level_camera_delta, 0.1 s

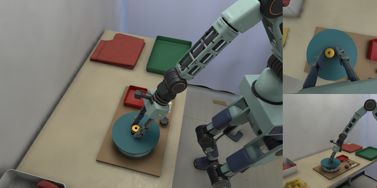R 21 782 505, -42 90 -9, -23 0 97, 43. Base. Camera 900, 4 75 66, 100 -5 0

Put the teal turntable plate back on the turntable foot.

R500506500500500500487 B500500500
